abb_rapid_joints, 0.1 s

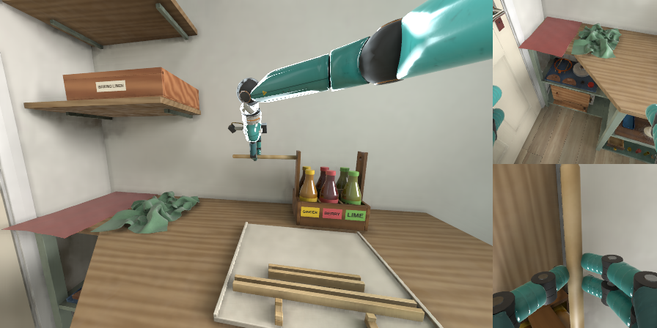R joints 91 66 -82 69 -113 75 -105, 644 -469 232, 38 -44 -82, 55 -60 58, 9, tips 0 -13 145, 12 13 146, -12 13 146. L joints 22 71 27 131 -91 78 -79, 416 295 374, 70 -45 -56, -55 -83 -3, 126, tips 0 75 145, 12 -74 147, -12 -74 147. Torso joints 485. Base. Head -39 9. Camera 181 -58 300, 77 -61 -16, -62 -78 0
T_ROB_R: MoveAbsJ [91.2,66.0,-82.0,68.6,-113.3,75.3,-104.9], vmax, fine, tool0;
T_ROB_R: g_MoveTo 8.8;
T_ROB_R: Set_thumb [0.0,-13.1,144.6];
T_ROB_R: Set_index [11.5,13.0,146.2];
T_ROB_R: Set_middle [-11.5,12.8,146.1];
T_ROB_L: MoveAbsJ [21.7,71.1,27.0,130.6,-91.3,78.1,-78.9], vmax, fine, tool0;
T_ROB_L: g_MoveTo 126.1;
T_ROB_L: Set_thumb [0.0,75.1,145.4];
T_ROB_L: Set_index [11.5,-74.1,146.5];
T_ROB_L: Set_middle [-11.5,-74.1,146.5];
Set_torso [485.0];
Set_base [0.0,0.0,0.0];
Set_head [-38.5,9.3];

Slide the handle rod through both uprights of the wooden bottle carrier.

T_ROB_R: MoveAbsJ [90.9,67.2,-81.9,70.0,-113.3,75.2,-104.7], vmax, fine, tool0;
T_ROB_R: g_MoveTo 0.0;
T_ROB_R: Set_thumb [0.0,3.8,136.1];
T_ROB_R: Set_index [11.5,-1.1,140.4];
T_ROB_R: Set_middle [-11.5,-1.2,140.1];
Set_head [-38.4,9.4];
